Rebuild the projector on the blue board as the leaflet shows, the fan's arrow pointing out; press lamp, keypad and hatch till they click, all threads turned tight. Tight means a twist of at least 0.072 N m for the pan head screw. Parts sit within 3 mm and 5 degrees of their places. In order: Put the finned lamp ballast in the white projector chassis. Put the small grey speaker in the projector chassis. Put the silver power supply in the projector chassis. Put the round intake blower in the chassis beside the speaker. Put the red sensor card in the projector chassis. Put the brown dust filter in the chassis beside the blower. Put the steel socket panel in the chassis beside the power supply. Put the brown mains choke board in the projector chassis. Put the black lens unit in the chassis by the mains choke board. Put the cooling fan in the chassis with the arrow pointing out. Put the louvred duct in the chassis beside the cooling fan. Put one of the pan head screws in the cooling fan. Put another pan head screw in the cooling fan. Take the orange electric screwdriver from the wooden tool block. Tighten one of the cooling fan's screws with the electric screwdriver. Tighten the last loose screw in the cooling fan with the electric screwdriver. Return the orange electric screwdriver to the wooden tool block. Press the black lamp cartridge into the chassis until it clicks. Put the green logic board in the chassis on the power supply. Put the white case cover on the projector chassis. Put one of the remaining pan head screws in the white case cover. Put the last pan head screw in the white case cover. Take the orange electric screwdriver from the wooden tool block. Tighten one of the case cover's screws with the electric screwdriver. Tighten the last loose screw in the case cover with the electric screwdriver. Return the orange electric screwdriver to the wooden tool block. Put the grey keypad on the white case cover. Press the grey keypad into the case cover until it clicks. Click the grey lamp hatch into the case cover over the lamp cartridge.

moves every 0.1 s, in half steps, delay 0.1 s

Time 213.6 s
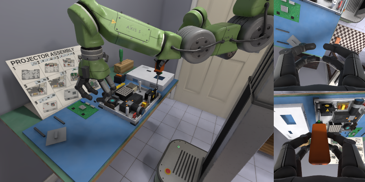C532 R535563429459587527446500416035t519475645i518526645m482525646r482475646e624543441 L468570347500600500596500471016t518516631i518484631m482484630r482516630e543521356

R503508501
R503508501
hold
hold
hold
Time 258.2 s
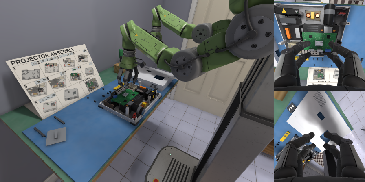C532 R532571490500600500596500528023t518480647i518520646m482520646r482481646e588524440 L492583409499600501447500415047t518532646i518468647m482469646r482531646e543533351

L501450497
L501470497
L502484499
hold
hold
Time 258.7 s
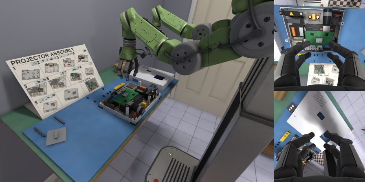C532 R532571491500600500596500528023t518480647i518520646m482520646r482481646e588524440 L492575409499600500447500415047t518532646i518468647m482468646r482531646e543529352

hold
B500498500
B499490500
B497479500
B495467501
B493458501
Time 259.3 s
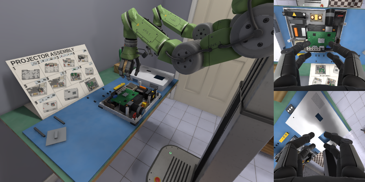C532 R536570495500600500596500528023t518480647i518520646m482520646r482481646e594524446 L496575414500600501447501415047t518532646i518468647m482469646r482531646e548529358

B492450500
B491445500
B491442500
B491443500
B491445500
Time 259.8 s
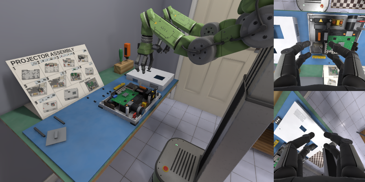C532 R557571519500600500596500528023t518480647i518520646m482520646r482481646e613524468 L518575437499600500447500415047t518532646i518468647m482468646r482531646e568529380

B492450501
B494457501
B495465500
B496475500
B498487500
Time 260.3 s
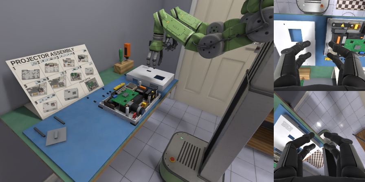C532 R572571535500600499596501528023t518480647i518520646m482520646r482481646e627524484 L532575453499600500447499415047t518531646i518468647m482468646r482531646e582529396

hold
R497496492502500499500
hold
hold
hold
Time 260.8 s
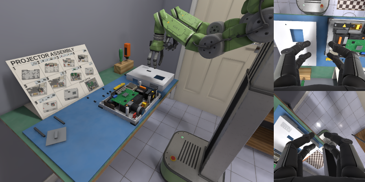C532 R571570535500600500596500528023t518480647i518520646m482520646r482481646e628524485 L532575453499600501447500415047t518532646i518468647m482468646r482531646e583529396

hold
R503500501
hold
hold
hold
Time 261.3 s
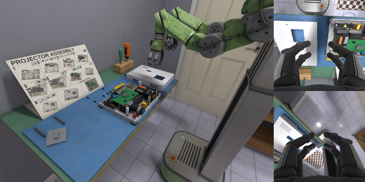C532 R572571535500600500596500528023t518480647i518520646m482520646r482481646e628524485 L532575453499600500447500415047t518532646i518468647m482468646r482531646e583529397

R501506497e500508500 L501508497e498508501
R502522499e500522500 L502522499e500522500
R503538501e500538500 L503536501e500536500
R503548501e500546500 L502546499e500546500
R502552499e500550500 L501552497e500550500
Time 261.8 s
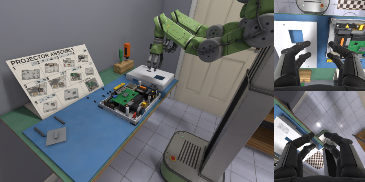C532 R572578535500600500596500528023t518480647i518520646m482520646r482481646e628531485 L532583453499600500447500415047t518532646i518468647m482468646r482531646e583536396

R501550497e500548500 L501550497e500548500
R501544497e500546500 L502544499e500546500
R503542498e500546500 L502542499e498546501
R502542499e498546501 L502544499e498546501
R502542499e498544501 L501542497e498544501
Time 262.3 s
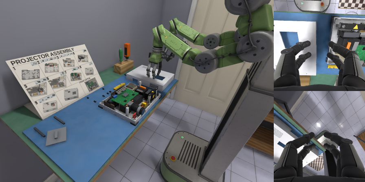C532 R572592535500600500596500528023t518480647i518520646m482520646r482481646e628544484 L532597453499600500447500415047t518532646i518468647m482468646r482531646e583549396

R502532499e498538501 L501532497e498538501
R502516499e498524501 L502516499e498524501
L502504499
hold
hold
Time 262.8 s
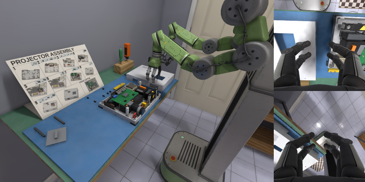C532 R572595535500600500596500528023t518480647i518520646m482520646r482481646e628549485 L532600453499600500447500415047t518532646i518468647m482468646r482531646e583554396

hold
R501500497500502500500t500499500i500501500m500501500r500499500 L498500501
R496502493501510502500t500494500i500506500m500506500r500493500 L487500509501496502500t500499500i500502500m500501500r500499500
R492504488503524501500t500492500i500508500m500508500r500492500 L471500518502490503500t500492499i500512498m500512498r500488498
R489506476506546501500 L445498536504482507500t500498500i500502500m500502500r500498500
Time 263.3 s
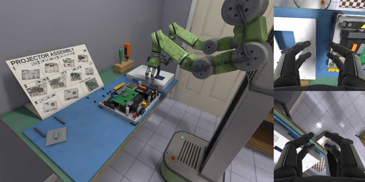C532 R571596534500600501598500520033t518475647i518524647m482524646r482476646e628550484 L529600455498600501450500414042t518529646i518472646m482471646r482528646e580554399

R487508465507564500500 L418496553506474513500t500494499i500508499m500508499r500492499
R491508456509572499500 L405496564507468515500t500501501i500497501m500497501r500503501
R496506450511576498500 L400496567506464517500
R507506441509580496500 L399494568507458522500
R518506436507580496500 L401492569507454526500t500501500
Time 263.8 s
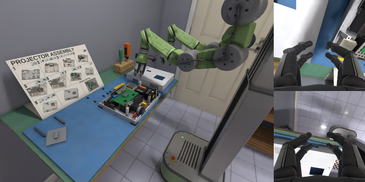C532 R570598522504600509589500455040t518472647i518528647m482528646r482473646e631556478 L504600472485599502478499402039t518527647i518473647m482473646r482527647e565551415

R528504429506580494500e524498475 L409492566504448528500r500501500e475492535
R538504423505580492500e533484474 L419492562502444529500e459476569
R546504420505576492500 L442494547499454524500e470470560
R550504422503572491500 L466494529500468519500
R541504438500554493500 L488498510502484511500
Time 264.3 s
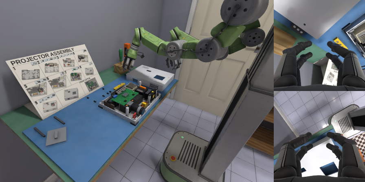C532 R580599503516598508538501407040t518472647i518528647m482528646r482473646e641554471 L485598486466594492520499402040t518528647i518472647m482472646r482528647e555544431

R529500457500534496500 L497498502
R515500479498518497500
R505500492
R502500499499500498500
hold
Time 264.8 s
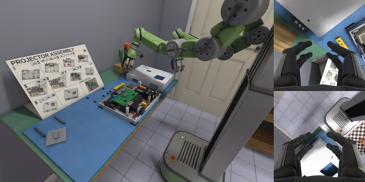C532 R584599497519598504522500402040t518472647i518528647m482528646r482473646e643553470 L484598486464593492522500402040t518528647i518472647m482472646r482528647e555544431

R502500499
R501506497 L502504496
R501512497 L501512497498500501500
R498524497e500510500 L501524497
R498536497e500514500 L502534499e498504501
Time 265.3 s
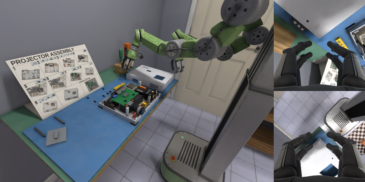C532 R584602497520598504522500403040t518472647i518528647m482528646r482473646e643555470 L484601486464593491522500402040t518528647i518472647m482472646r482528647e555545431

R498542497e500510500 L503542498e502512499
R496540498 L505540497
R499530498 L506530498
R499518498 L504518500
R492508495 L510508501
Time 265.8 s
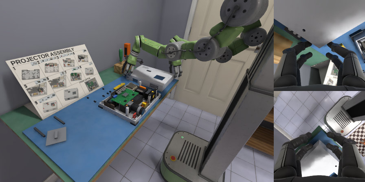C532 R583612497520598504522500402040t518472647i518528647m482528646r482473646e643558470 L485610486464593491522499402040t518528647i518472647m482472646r482528647e556547431

R484500494 L518502502
R485498495 L518498502
R488498496 L513498501
R491498497 L510498501
R492498495m500499500 L510498501
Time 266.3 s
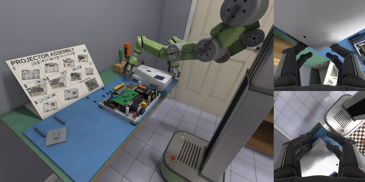C532 R580612496520598504522500402040t518472647i518528647m482530646r482470647e641559471 L487611487463593491522500402043t518529647i518470647m482472646r482528647e557548431

R493492497r500502500 L510496501i500503499
R493486497 L509490499t500498499
R496476498m500496500r500503500 L507478500i500506498
R496464498m500494499r500503500 L507468500i500507498
R496460498m500492499e496470500 L507462500i500508498e503494501
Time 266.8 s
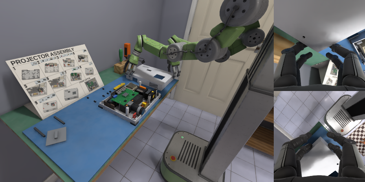C532 R579607496520598504523500403040t518472647i518528647m482533648r482471647e640556471 L488606487463593491522500403045t518529647i518468647m482472646r482528647e558547431

R496460498r500503499 L507464500t501498500i500508498e500492500
R497468499m500491498r500504499e494482502 L506472498i500509498e500490500
R497478499m500490498 L506482498i500510498
Rm500489498r500504499 Li500511497
Rm500488497 Lt500497499i500511497
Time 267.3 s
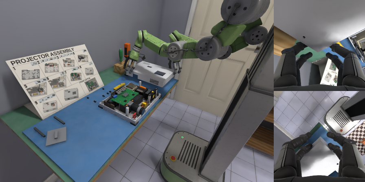C532 R579603496520598505523500403040t518472647i518528647m482532648r482471647e640552471 L488601487463593491523500403044t519529647i518469647m482472646r482528647e558546431

Rm500488497r500505498 Li500512497
Rm500488497 L507496500
R496492498m500487497 Li500513497
R496486498r500506499 L507488500t501496499
R494476499m500486496r500507499 L507478500i500513496
R494460499 L506464498i500514496
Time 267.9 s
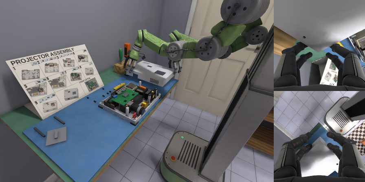C532 R579601496520598504523500403040t518472647i518528647m482531647r482470647e640551471 L488599487463593491523500403044t519529647i518469647m482472646r482528647e558545431

R493446497501498502500m500486496r500508498 L506454491500500500500t500495499
R488448496501492502500m500486496 L503454472502492499500i500515496
R478458495499484503500m500485496r500509498 L499462443501484497500
R465472494499476503500 L494476413501476497500t500494499
R456480491501468502500m500485495r500510498e464500507 L492488391499468498500i500516495
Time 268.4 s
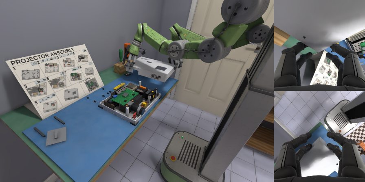C532 R576591496519598507534500406040t518472647i518528647m482530647r482470647e637544471 L486589476464592488534501406044t518529647i518469647m482472646r482528647e558545425

R449486488501464502500m500484495e458504506 L496494383499464498500e503512472
R445490488499464503500 L499494384499464498500i500517495
R441492486499464503500m500483495r500511498 L502496385502464499500
R439494482499462503500 L507498386501464497500t501494499i500518495
R435492480498462504500r500512498 L511498388499464498500
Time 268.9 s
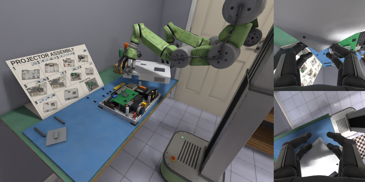C532 R562591493517598514564500423040t518472647i518528647m482530647r482470647e627544472 L484588444470593477563501423043t518529647i518469647m482472646r482528647e561549411

R431492478498464504500m500482495 L513498391499462498500i500519494
R429494475498464504500 L515498395499462498500t500493499
R427494471498462504500r500512497 L519498400501464497500i500520494
R424494468499462503500m500481494r500513497 L522500402502464499500
R422494465499464503500 L523498407500464500500
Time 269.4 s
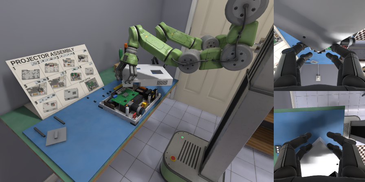C532 R542591487511598519588499453040t518472647i518528647m482530647r482470647e613543471 L488589412481593467588501452043t518529647i518470647m482472646r482528647e566550400

R420494461498464504500m500480494 L524498408500464500500i500521493
R418494458497462502500r500513497e437480488 L526498412502464499500t500493498e509498485
R416494454497462502500r500514497e461486492 L529498417502462499500e515494476
R415494450498462504500m500479494e435478480 L530498421500462500500t501492498i500521493e508494487
R414494444497464502500e461488487 L532498424500464500500t501492498e513490480
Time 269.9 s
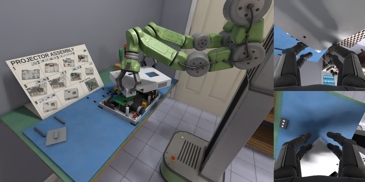C532 R522591478505598521598499483040t518472647i518528647m482530647r482470647e596539468 L494589390493593463598500482042t518529647i518471647m482472646r482528647e570549393

R413494439497464502500m500479493e432474475 L532498427500464500500i500521493
R414494437497462502500m500478493r500515497 L533498433502464499500
R415494436497464502500 L532498439502464499500i500522493
R429498439498470504500 L526500452501468502500
R445502448498476504500m500478493r500515496 L520504465501476502500t500491498
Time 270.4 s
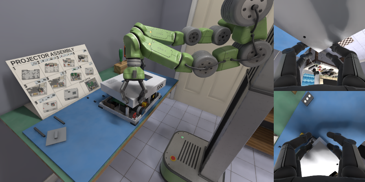C532 R498592463498598522599498517040t518472647i518528647m482529647r482471647e577530461 L502590371506593463598500517042t519529647i518471647m482472646r482528647e574547388

R470510465495486503500m500478493r500516496 L515512483500486500500i500522493
R490516480495494503500m500477493 L508520497
R501526490497498502500 L503524505501500502500
R505526492 L501526509i500523493
R505520492m500477492 L500520507
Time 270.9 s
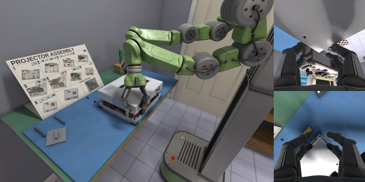C532 R495597461496598520598499522040t518472647i518528647m482529647r482471647e574529459 L503596369508592463598500522042t518529647i518471647m482472646r482528647e575549387

R503512491r500517496 L502512506
R503504491 L502504506t500490498i500523492
Rm500477492 L503500508
Rr500518495
L501496509
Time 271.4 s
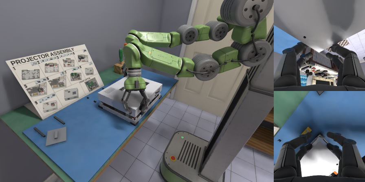C532 R494600461496598520598500522040t518472647i518528647m482529647r482471647e574530459 L503598368508592463598500522041t518529647i518471647m482472646r482528647e575550387

Rm500476492
R505496492 L501500509t501489498
R506500494 L501502509
R506504494498500501500r500519495 L502506511
R506508494 L504510509t501489497
R506512494 L504514509
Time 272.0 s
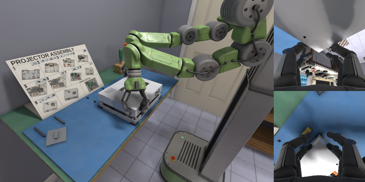C532 R495601461495598521597500522040t518472647i518528647m482529647r482471647e574531459 L503599369508592463598500522041t519529647i518471647m482472646r482528647e575551387

R505514492r500519494 L501516509
R505514492m500475492 L500516507t500489497
R505512492r500520494 L500514507i500524491
R505508492 L501508509
R505502492 L501502509
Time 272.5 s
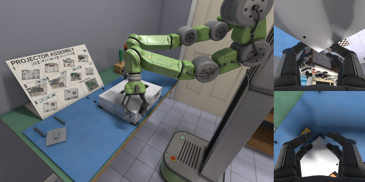C532 R495606461495598521597500522040t518472647i518528647m482529647r482471647e574532459 L503604369508592463598500522041t519529647i518472647m482472646r482528647e576553387

Rm500475491 L503502508
Rr500520494
Lt500489497
hold
Rt500497500i500503500m500477492r500518495 L502500506t500492497i500521492m500497500r500503500
R504500500t500496500i500504500m500479493r500516495 L503500501t501494498i500520493m500496500r500504500
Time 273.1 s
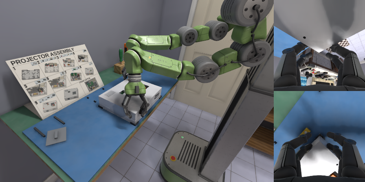C532 R495606461495598520597500522041t518471647i518528647m482529646r482471647e574532459 L503604369508593463598501522041t518528646i518472646m482472646r482528647e576553387

R502502506m500480493r500515495 L505500492i500519493
R499502513 L505500482t501494498i500517494
R498500518i500501500m500484495r500512497 L506498477t500496499i500514495
R498498518m500487496r500508498 L506498480t500499500i500508497
R498494516m500493498r500502500 L506496484t499505501i500502500
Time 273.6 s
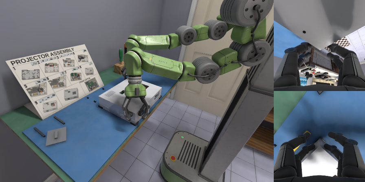C532 R494606465496598520598500522047t518468647i518532647m482517643r482482643e572531461 L504605364507593464598501521022t519524645i518485641m482468646r482532647e576553387

R501484509m500498500r500494502 L505486490t499507502i500495503
R502472503m500503501r500487503 L504472495t500507501i500486505
R504454502m500507502r500487503 L503452498t500504501i500484504
R504438502m500512503 L503438501
R504446502m500513503 L503446501
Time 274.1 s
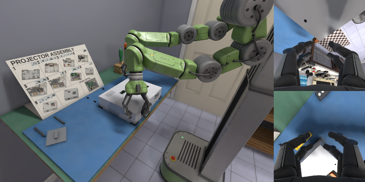C532 R493597466495598520597501522048t518468647i518532647m482522644r482470646e573529462 L504595363507593464598501521045t518532647i518471646m482468646r482532647e576550386

R504462500m500510502 L503464501
R504482500r500499500 L503482501e491496501
Le493502500
R503498501 L500498500
hold
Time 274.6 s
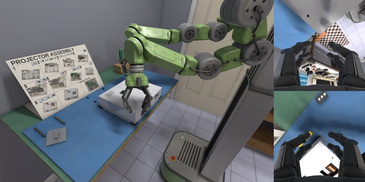C532 R493592466495598520598500522048t518468647i518532647m482531646r482468647e573528462 L504591363507593464598500521047t518532647i518469646m482468646r482532647e576548386

hold
hold
R506498501 L505496504
R507498503 L505496504
hold
hold
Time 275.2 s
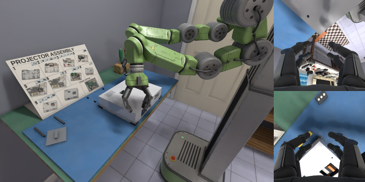C532 R494592466495598520598500522048t518468647i518532647m482531646r482468647e574528462 L505591363507593464598500521047t518532647i518469646m482468646r482532647e576548386

hold
Lt500502501i500498501m500498501r500502501
Lt500511503i500488503m500489503r500511503
R503498501 Lt500524503i500474503m500474503r500526503
Lt500531500i500466500m500465500r500535500
Lt500527498i500469497m500470497r500531497
Lt500516497
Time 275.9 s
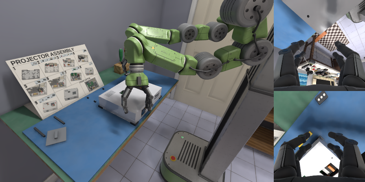C532 R494592466495598520598500522048t518468647i518532647m482531646r482468647e574528462 L504591363507593464598500521106t518561649i518439649m482438650r482562650e576548386

Lt500511498
Lt500506498m500497499r500502499
Lt500502500
R509498506 L503500505t500491500i500505500m500505500r500495500
R523498516499500498500 L501504516t500487500i500511500m500511500r500490500
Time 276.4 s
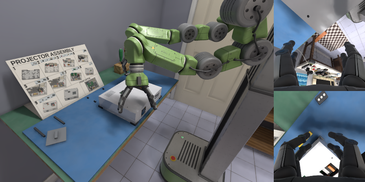C532 R494592466495598520598500522048t518468647i518532647m482531646r482468647e574528462 L504591363507593464598500521126t518575647i518426647m482427647r482573647e576548386

R543500537496500498500 L497508533503500501500t500489499i500512500m500511500r500489500
R568500561494500499500 L490514551506500501500t500492499i500511499m500510499r500490499
R589500578494500499500 L489518567508500502500t500494500i500511500m500511500r500490500
R599498586493500497500 L487520575508500502500t500495500i500512500m500511500r500489500
R600498585492502495500 L486516578509500503500t500495500i500512500m500512500r500488500
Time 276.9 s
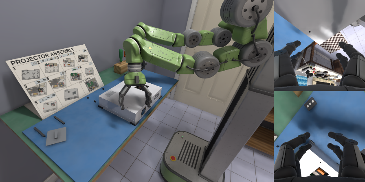C532 R512592482495599515597501523048t518468647i518532647m482531646r482468647e591540471 L501595378507594468598500521094t518557647i518447647m482446647r482555647e573547389

R600500585492502495500 L483512577509500503500t500494500i500512497m500511498r500489500
R599500586495500496500 L482508579509500503500t500492500i500512492m500511493r500489494
R599500586495500496500 L484506579510500501500t500491500i500513486m500512487r500488489
R600500588492500495500 L484504579510500501500t500491497i500511487m500512486r500488485
R599500586492500495500e560494523 L484502579509500503500t500491494i500510492m500511491r500489489e474500522
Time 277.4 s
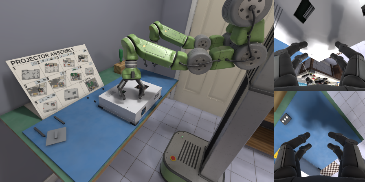C532 R535592503497600509598501522048t518468647i518532647m482531646r482468647e612545479 L497598397506596474598499521064t518546647i518466636m482464637r482537639e567544394

R600500588494500494500 L484500582509500503500t500491490i500510497m500511496r500490494
R600500588494500494500 L483500580509500503500t500489487i500511499m500510499r500490498
R598500585493500497500e540504517 L483502577509500503500t500489490i500512500m500512500r500488500
R594500582493500497500e532504517 L483502577511500502500t500492495i500505500m500505500r500490500
R582500571495500496500e523500516 L484500579511500502500t500493498i500505500m500505500r500495500
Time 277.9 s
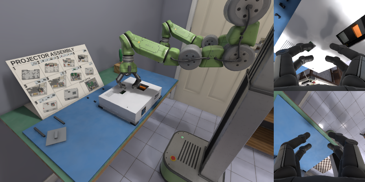C532 R561592525498600502597501522048t518468647i518532647m482531646r482468647e626545483 L492599419504598482598500522031t518529632i518482631m482481631r482520631e559543401

R559500550 L483498580509500503500t500493500m500503500r500497500
R536500529498500497500 L484502579509502503500t500490500r500498500
R516500511 L483502577511500502500t500498499i500504498m500504498r500496498
L482500579511500502500t500494496i500512494m500512494r500488494
R502500499 L482500579509500503500t500497500i500499500m500501500r500500501
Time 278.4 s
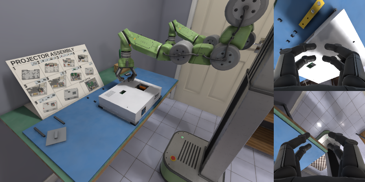C532 R572592535500600499598500522048t518468647i518532647m482531646r482468647e628544485 L486599443503600491598500522014t518519629i518489629m482488629r482512629e551540410

L483500577509500503500t500496499i500502499m500503499r500497499
L483500577511500502500t500498502i500494503m500494503r500506503
R502498499 L484504575511500502500t500499501
L486508566509500503500
L489518550
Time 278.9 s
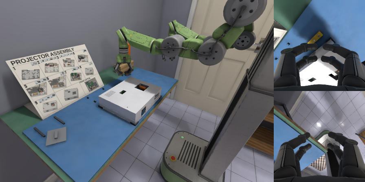C532 R572592535500600500598500522048t518468647i518532647m482531646r482468647e628544485 L482600462501600497598499522013t518515630i518486630m482486630r482514630e544536420

L494530528504502502500
L499538510
L500544500504500502500
L501538497
L501526497
